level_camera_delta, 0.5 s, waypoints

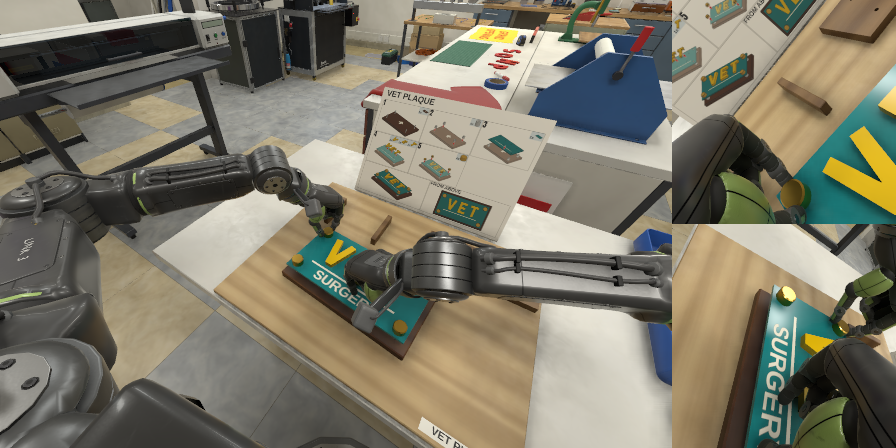R 49 457 267, 0 100 1, -60 0 80, 20, tips 15 22 125, 15 70 125, 6 44 74, -10 40 66, -21 39 60. L -20 457 449, -1 100 0, -80 0 -60, 8, tips 15 -31 124, 15 -62 125, 7 -45 63, -10 -42 56, -22 -41 51. Base. Camera 528, 0 70 71, 100 0 0

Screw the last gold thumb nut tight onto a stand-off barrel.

R502515498500501500501t502502500i500503500m500500500r500500500l500500500 L501500501499552500492t505460480i508539477m500500500r500500500l501501501 B500500500
